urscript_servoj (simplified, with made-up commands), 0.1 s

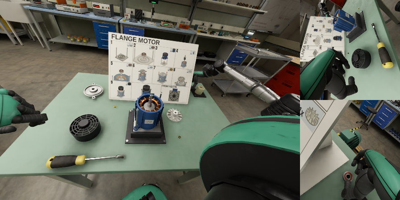R joints -7 82 22 70 108 -58 -23, 492 -615 29, 1 22 -98, 100 -6 0, 25, tips 16 19 106, 16 75 108, 6 43 74, -10 40 66, -22 39 60. L joints 55 48 -23 130 86 -86 -42, 441 112 142, 37 -4 -93, 9 100 0, 12, tips 17 -28 106, 18 -66 108, 7 -44 74, -10 -40 66, -21 -39 60. Torso joints 159. Base. Head -33 32. Camera 178 -49 402, 56 -47 -69, -54 -83 13
right: servoj([-0.1243, 1.4306, 0.3840, 1.2225, 1.8894, -1.0093, -0.3993])
right: rq_move(189)
right: set_thumb([0.016, 0.019, 0.106])
right: set_index([0.016, 0.075, 0.108])
right: set_middle([0.006, 0.043, 0.074])
right: set_ring([-0.010, 0.040, 0.066])
right: set_little([-0.022, 0.039, 0.060])
left: servoj([0.9537, 0.8418, -0.4012, 2.2610, 1.5015, -1.5023, -0.7268])
left: rq_move(223)
left: set_thumb([0.017, -0.028, 0.106])
left: set_index([0.018, -0.066, 0.108])
left: set_middle([0.007, -0.044, 0.074])
left: set_ring([-0.010, -0.040, 0.066])
left: set_little([-0.021, -0.039, 0.060])
set_torso([0.159])
set_base([0.000, 0.000, 0.0000])
set_head([-0.5836, 0.5653])

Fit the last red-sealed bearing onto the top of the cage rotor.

right: servoj([-0.1232, 1.4298, 0.3774, 1.2205, 1.8924, -1.0039, -0.4038])
right: set_index([0.016, 0.075, 0.107])
right: set_little([-0.021, 0.039, 0.059])
left: set_thumb([0.017, -0.027, 0.107])
left: set_middle([0.006, -0.044, 0.074])
left: set_little([-0.021, -0.039, 0.059])
set_base([0.000, 0.000, 0.0006])
